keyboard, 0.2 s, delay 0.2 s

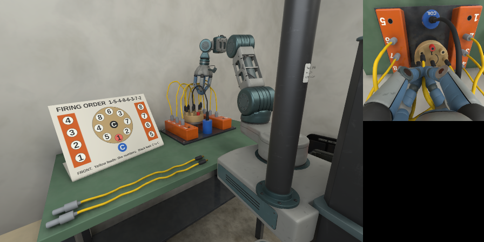R 121 107 1031, -11 99 5, -96 -12 24, 0, tips 0 -7 160, 9 0 160, 0 11 158, -13 0 158. Base. Camera 355, -1 27 96, 100 5 0

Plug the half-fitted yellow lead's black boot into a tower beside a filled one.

> d1 f6 i1 j1
